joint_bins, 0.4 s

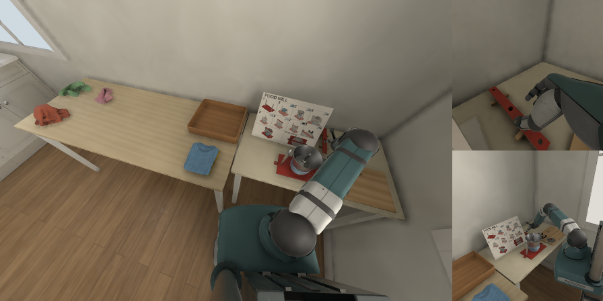R joints 44 72 70 -12 53, 635 -497 68, 61 8 -79, 12 -99 -2, 27, tips 15 18 124, 15 76 126, 7 44 74. Torso joints 744. Base. Head 2 56. Camera 11 174 863, 55 2 -83, 3 -100 0

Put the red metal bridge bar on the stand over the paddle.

127 146 104 130 131 72 128 128 128 128 128 128 128 128 128 128 128 128 128 128 128
